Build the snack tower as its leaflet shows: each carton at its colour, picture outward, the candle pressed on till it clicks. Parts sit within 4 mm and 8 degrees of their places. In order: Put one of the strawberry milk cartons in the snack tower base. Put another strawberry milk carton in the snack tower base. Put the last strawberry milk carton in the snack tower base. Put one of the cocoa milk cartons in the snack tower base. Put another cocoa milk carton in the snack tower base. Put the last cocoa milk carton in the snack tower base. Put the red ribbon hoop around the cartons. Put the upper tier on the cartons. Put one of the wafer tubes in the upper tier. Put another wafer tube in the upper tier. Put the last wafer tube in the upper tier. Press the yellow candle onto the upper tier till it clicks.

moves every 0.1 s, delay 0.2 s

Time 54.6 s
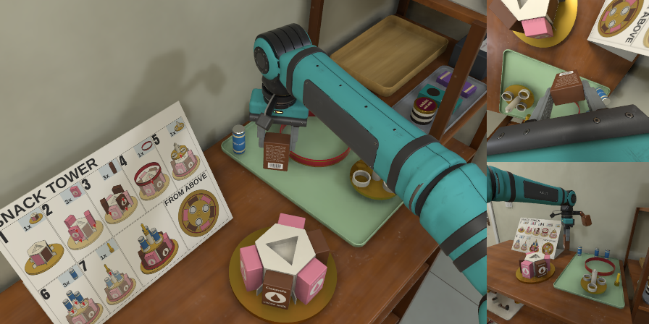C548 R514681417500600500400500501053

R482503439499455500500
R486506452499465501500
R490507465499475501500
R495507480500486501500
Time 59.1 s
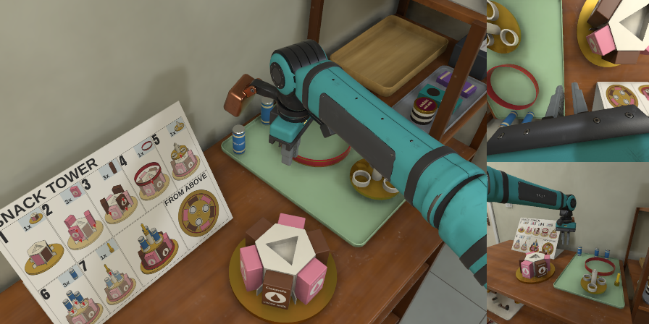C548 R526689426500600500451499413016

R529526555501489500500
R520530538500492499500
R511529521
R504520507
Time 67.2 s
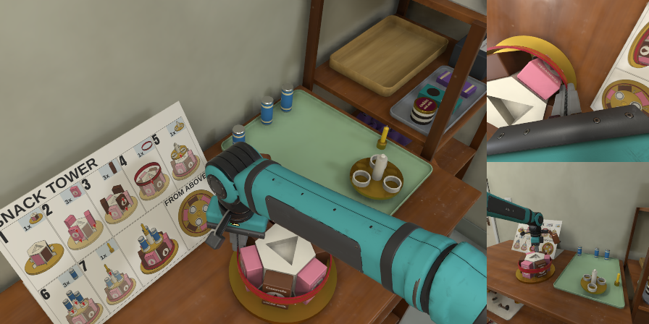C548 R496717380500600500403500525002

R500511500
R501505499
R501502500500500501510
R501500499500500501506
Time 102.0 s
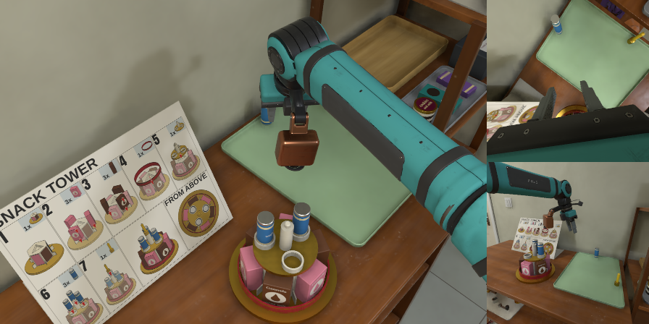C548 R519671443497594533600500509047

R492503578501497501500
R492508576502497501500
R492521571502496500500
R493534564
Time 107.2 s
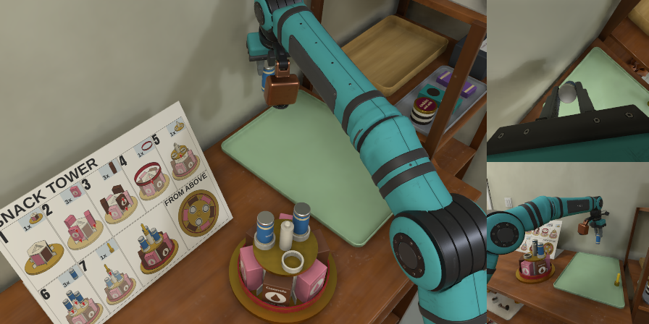C548 R514675487495594533599500516030

R503450444
R504463434
R504478427
R504489423
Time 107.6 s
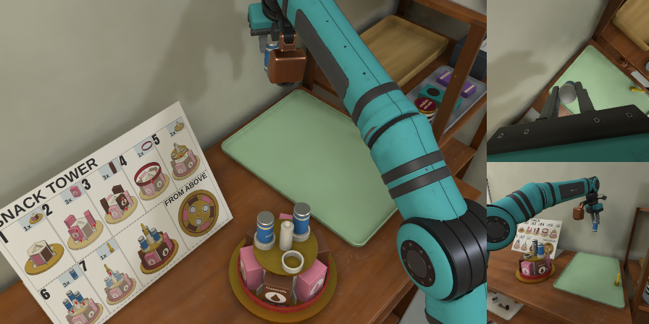C548 R515656470495594534599500516030

R504496422
R504498421
R504498422
R504498421
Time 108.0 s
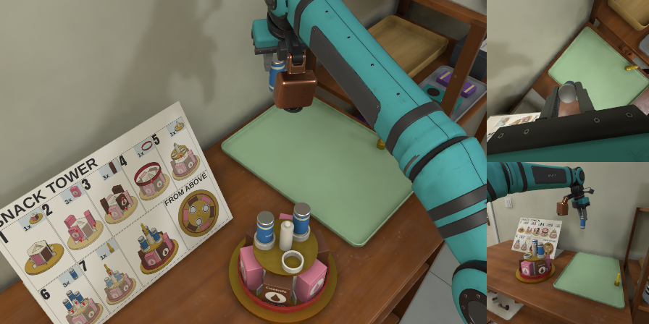C548 R517654446495594535599500516030

R505498422
R505498422
R505498422
R504499422
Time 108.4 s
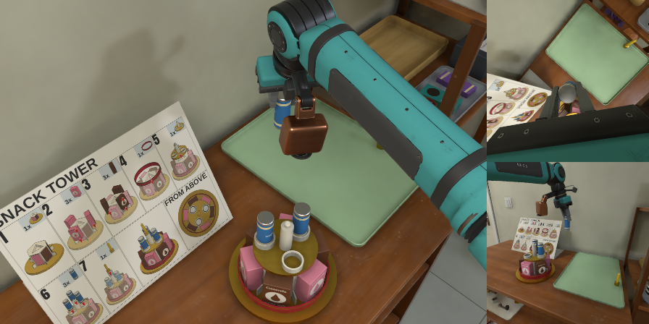C548 R518654414495594534599500516030

R504502423
R505507424
R505519429
R504533436
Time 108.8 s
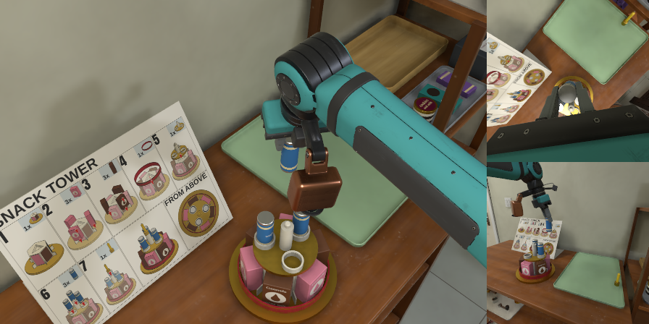C548 R520655387495594535599500516030

R503547451
R502554466
R502548481
R501537490
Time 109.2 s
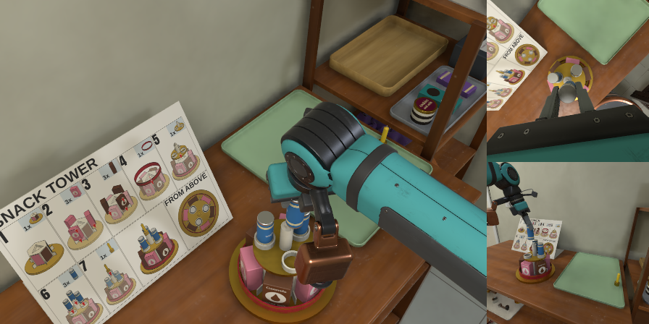C548 R521670368495594534599500516030

R501522495
R501512498
R501504499
hold
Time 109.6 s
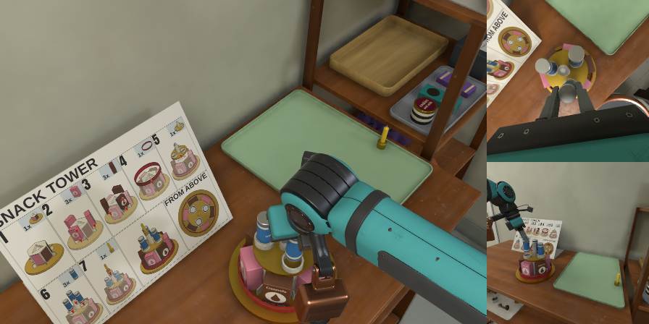C548 R521681365495594534599500516030

hold
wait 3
R501500500
hold
hold
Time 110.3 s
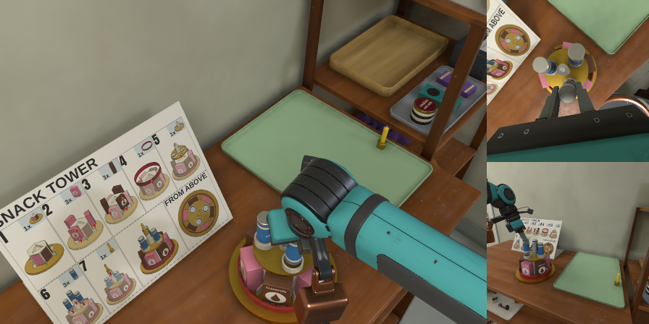C548 R521681365495594534599500516030

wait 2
R501501500
R501503500
R501504500
R501505499
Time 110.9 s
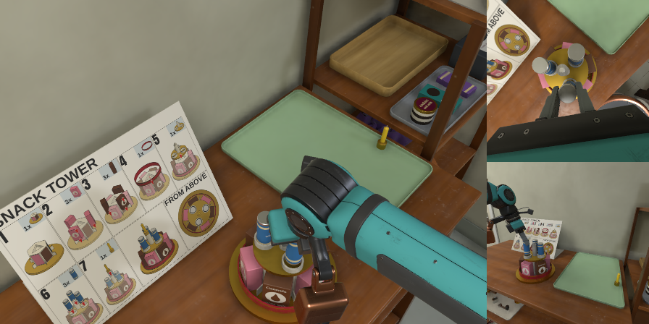C548 R521682366494594534599500516030

R501505499
R501505499
R500505499
R500505499
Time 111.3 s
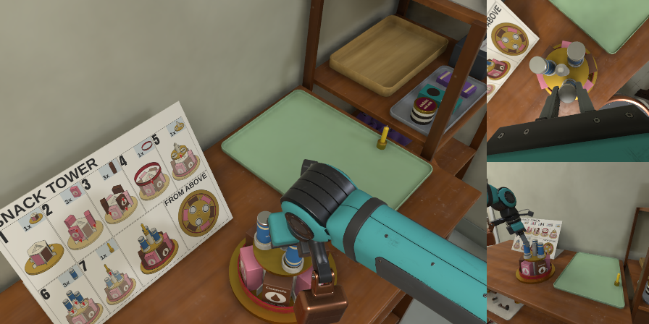C548 R521685366495594534599500516030

R500505500
R501505500
hold
R501501499
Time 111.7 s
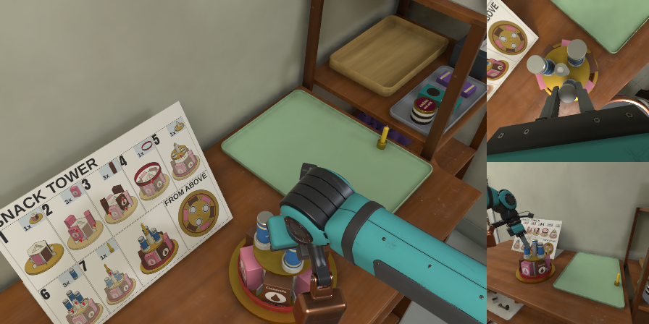C548 R521687366495594534599500516030

hold
hold
R501499499500500500511
hold
hold
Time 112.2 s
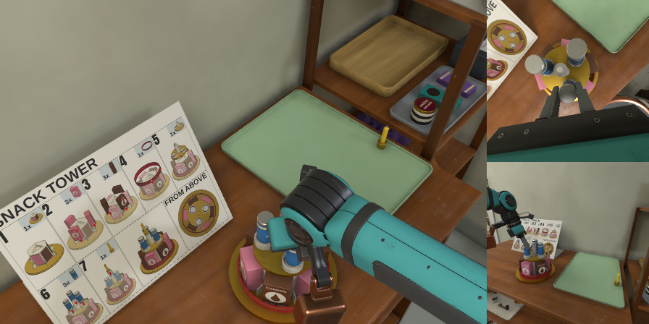C548 R521687366495594534599500516041

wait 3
R500488499
R501475499
R501459500
R504450505500502501488
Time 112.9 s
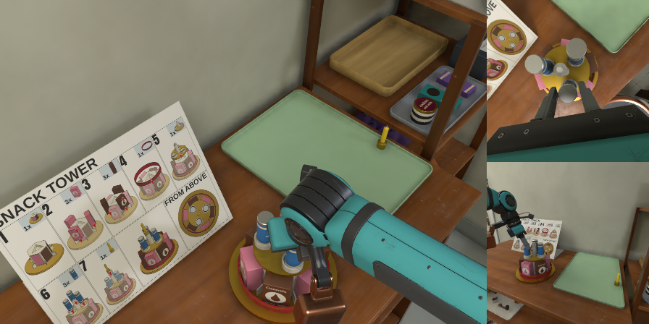C548 R521684366495594534599500516041

R516455522499511500500
R530467541499521500500
R540481557498528500500
R544490563498531500500
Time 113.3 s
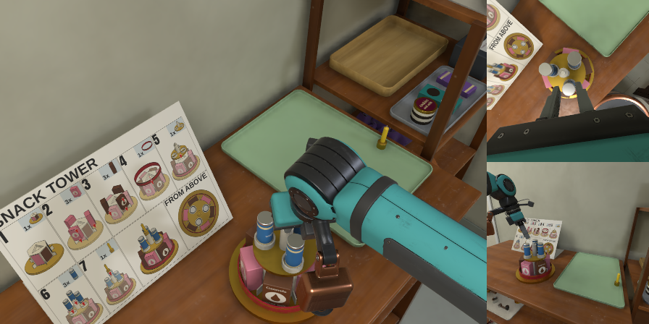C548 R524669370496594533600500509029

R545496564498533500500
R545499564498533500500
R545500563498533500500
R545500563498533500500
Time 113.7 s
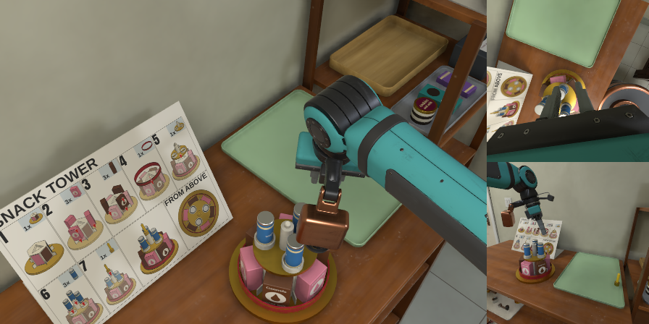C548 R539666392508595529596501471029

R545500563499533500500
R545500563499533501500
R545500563499532501500
R545500563499532501500
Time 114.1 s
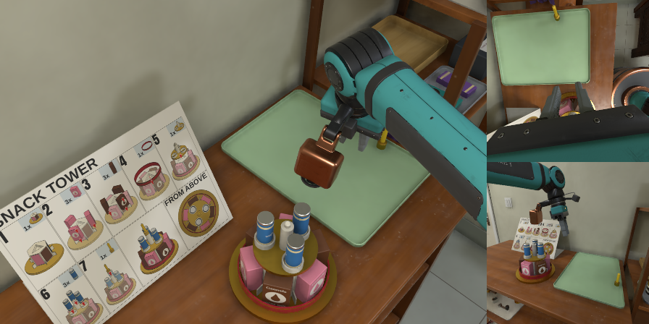C548 R555666415517596521577500436029

R544501563499532501500
R543502563499533501500
R542509561500532501500
R540518559500531501500
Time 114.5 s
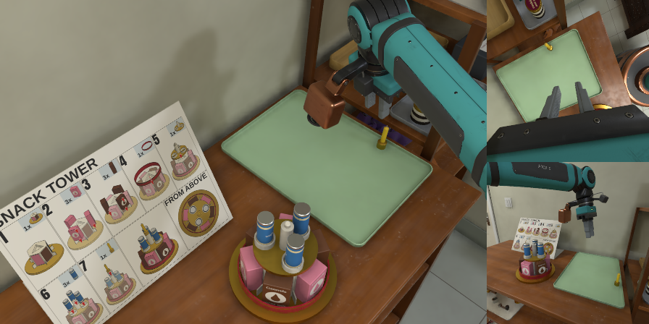C548 R572666440521597509541500409029

R535534551500527501500
R528548542500522501500
R519558528501514501500
R511560515501508500500
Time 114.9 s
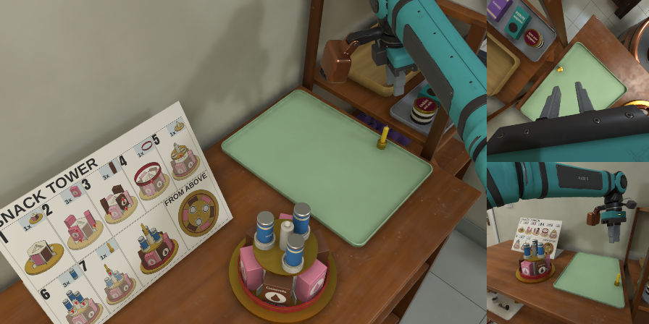C548 R585677460521598501507499400029

R505551505
R501538501
R500522499
R500512499
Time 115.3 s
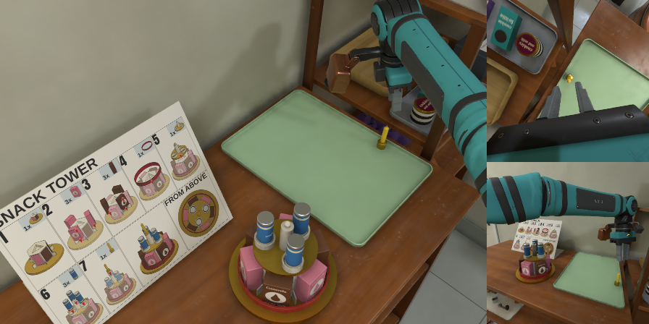C548 R588695464521598499499499400029

hold
hold
hold
hold
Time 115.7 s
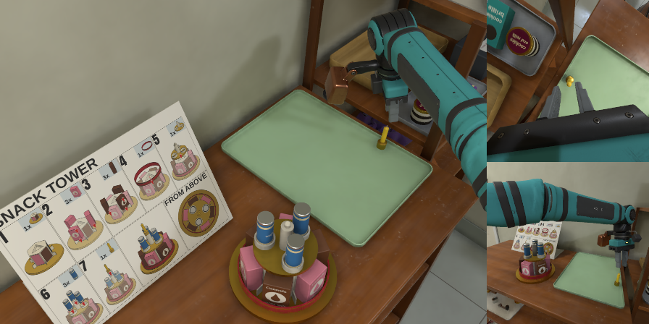C548 R588700464521598500500500400029

hold
R499498498
hold
R499498498
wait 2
R500507498
R500517498
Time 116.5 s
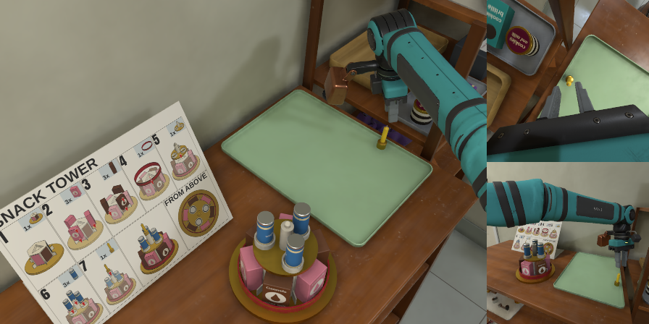C548 R588700464521598500500500400029

R500526498
R500529499
R500530499
R500530499
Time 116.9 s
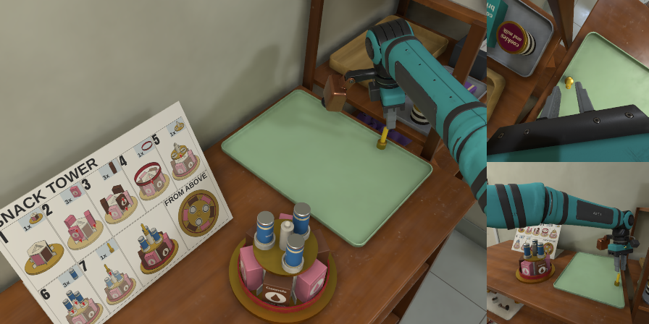C548 R588708464521598500500500400029

R500527498
R500522499
R500514499
R500508499
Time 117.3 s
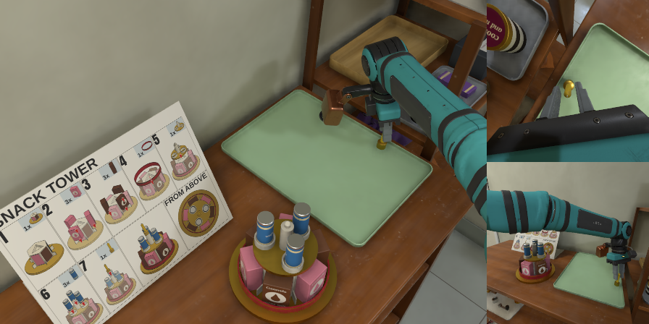C548 R588719464521598500500500400029

R500503499
hold
hold
R499499498500501500479
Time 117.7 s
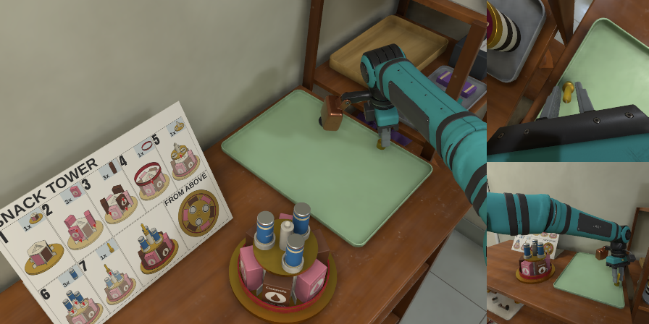C548 R588721464521598500500500400029

hold
hold
R500498499
hold
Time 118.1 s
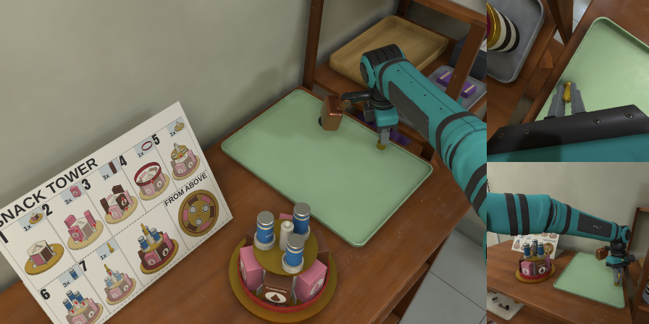C548 R588721464521598500499500400011

hold
R500487499500500500490
R500473499
R500452499
R500437498
R498427495
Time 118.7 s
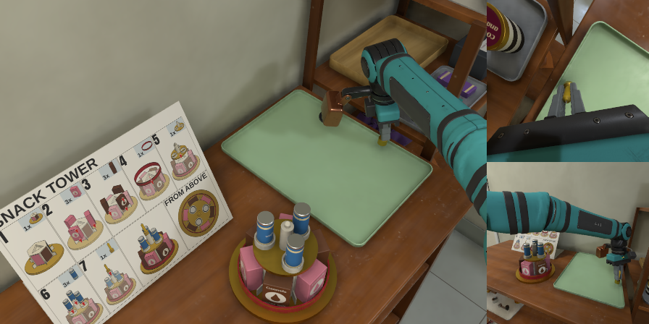C548 R588711464521598500499500400011

R494423491
R487426481
R479432471
R469445457500500500500
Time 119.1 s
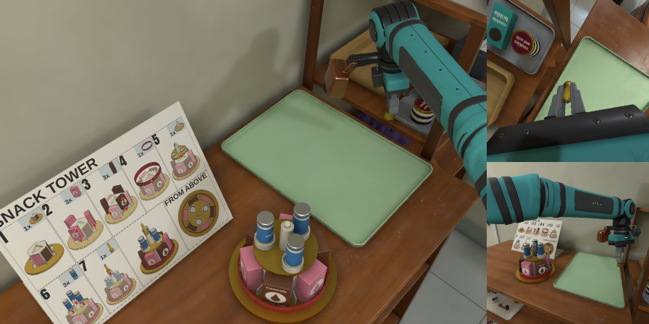C548 R585685460520598500499500400011

R461457448
R455474441
R453486438
R452495436
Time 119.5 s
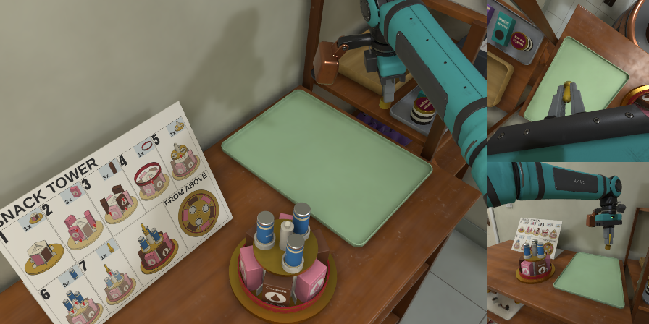C548 R573671445521598500499500400011

R452497436
R452498436
R452499436
R451499435
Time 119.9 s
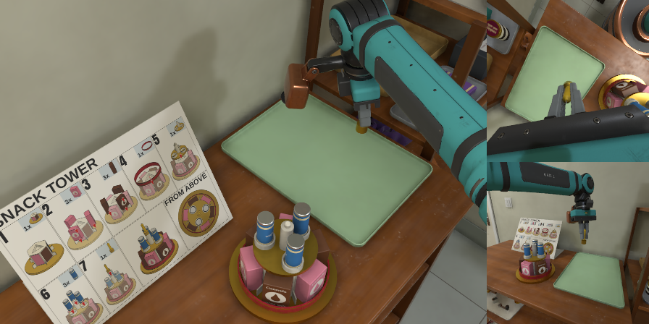C548 R554670419521598500499500400011

R451499435
R451499436
R452500437
R453502439
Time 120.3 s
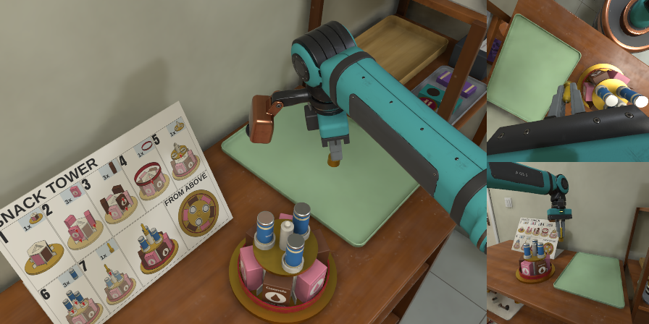C548 R539670399521598500499501400011

R457504443
R466505454
R475507467
R486507481
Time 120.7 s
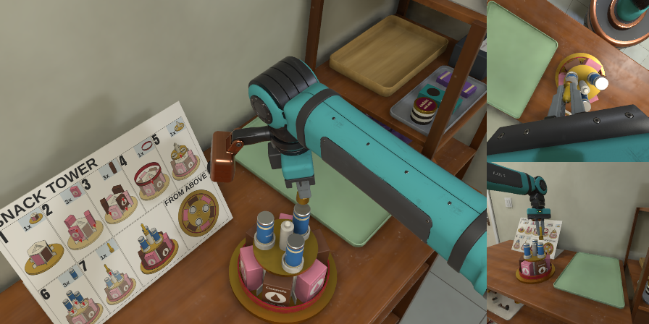C548 R523671379521598500499500400011

R493506490
R498503496
hold
hold
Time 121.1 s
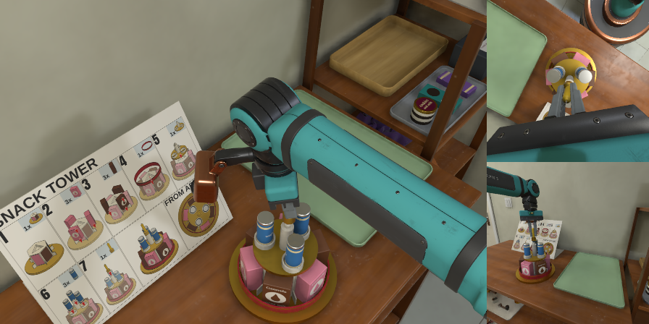C548 R519674374520598500499500400011

hold
hold
hold
R501500500
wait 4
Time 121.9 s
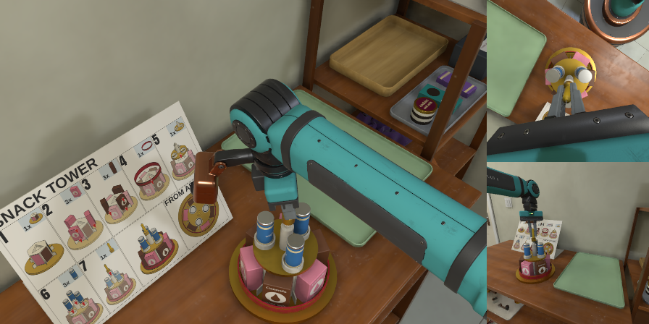C548 R519674374520598500499500400011

R501500499
R501503499
R501504499
R500505499
R500505499
R500506499
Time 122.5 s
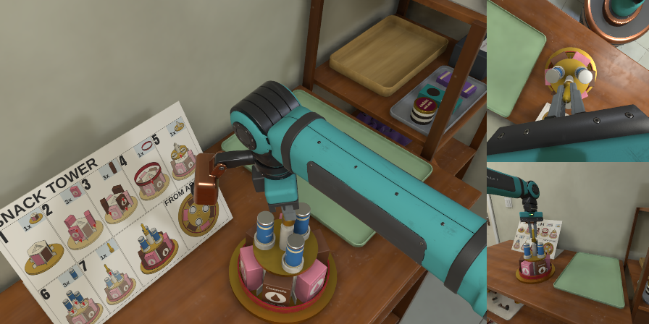C548 R519676374520598500499500400011

R501506499
R501505499
R501505500
R501505500
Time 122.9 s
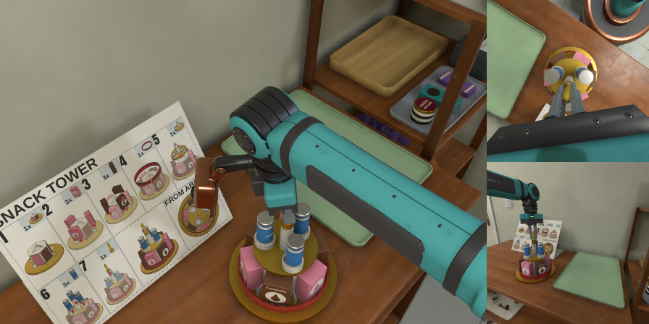C548 R519678374520598500499500400011

R501506500
R501508499
hold
R501507499
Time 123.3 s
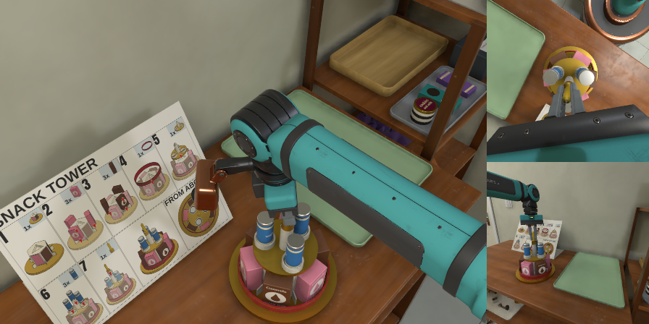C548 R519679374520598500499500400011

hold
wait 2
R501507499500500500517
hold
hold
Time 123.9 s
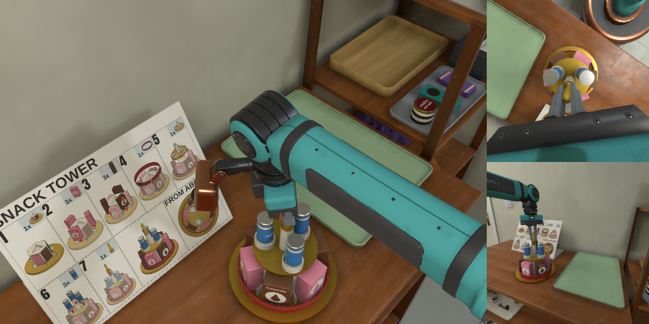C548 R519680374520598500499500400023

R501498499
R501496499
R500489500
R501477499
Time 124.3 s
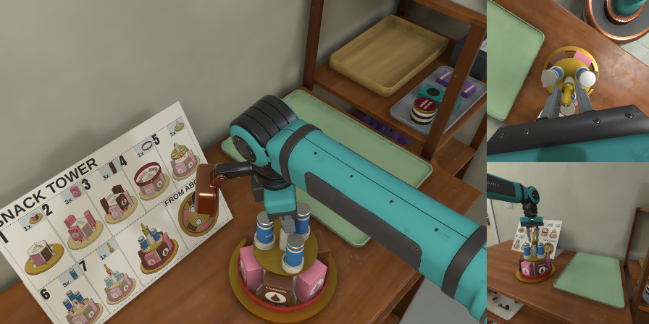C548 R519681374520598500499500400028

R505460499
R511448499500500500540
R525443499500500500540
R539447499500500500539
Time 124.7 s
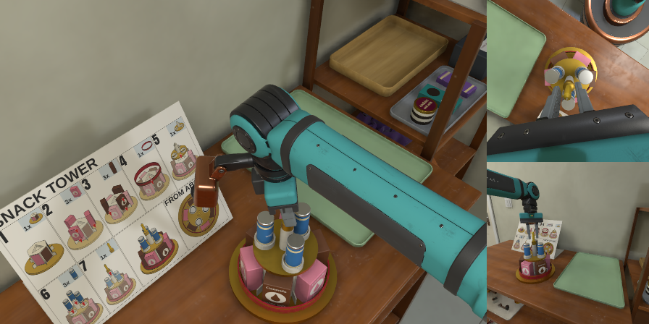C548 R521669374520598500499500400032

R551459499
R555473499
R547486499
R535494499
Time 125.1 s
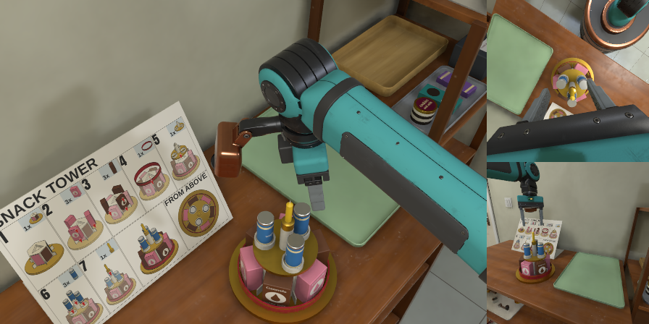C548 R536653374520598500499500400071

R521497499
R512499499
R507499499500500499500
hold
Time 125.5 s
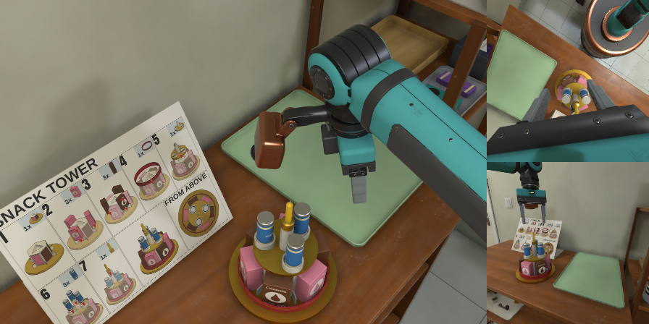C548 R546652374520598500499500400071

R501499499
hold
hold
hold
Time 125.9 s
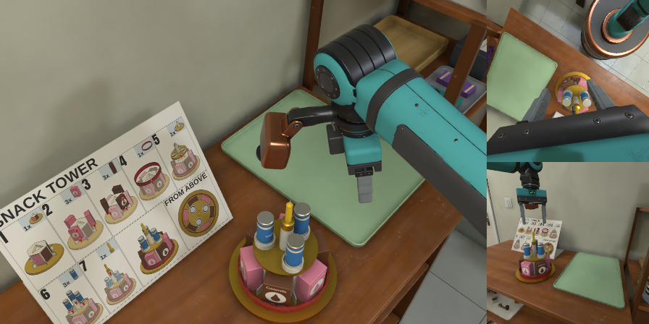C548 R547652374521598500499500400071

hold
hold
hold
hold
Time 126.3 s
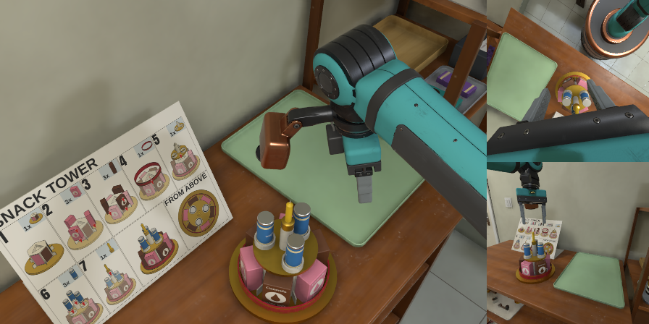C548 R547652374521598500499500400071

hold
hold
hold
hold
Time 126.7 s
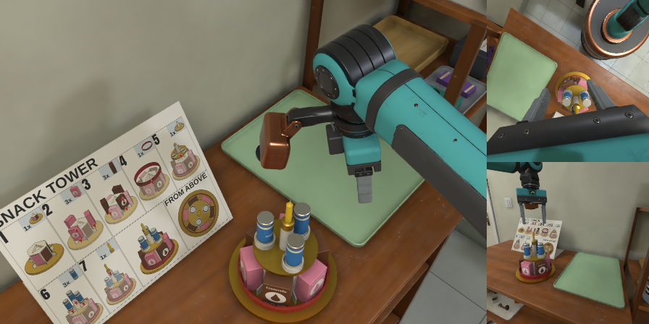C548 R547652374521598500499500400071

done
